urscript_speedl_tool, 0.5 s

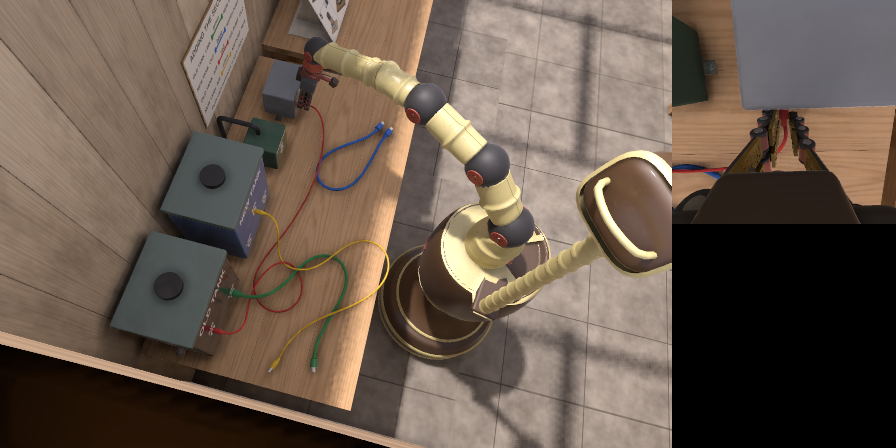R -39 1388 1011, -15 99 3, 24 1 97, 13. Base. Camera 1454, 5 93 36, 100 -5 0

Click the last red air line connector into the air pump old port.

speedl(in_tool([-0.002, 0.000, -0.001, 0.00, 0.00, 0.00]), a=5)
rq_move(205)
set_base([0.000, 0.000, 0.000])
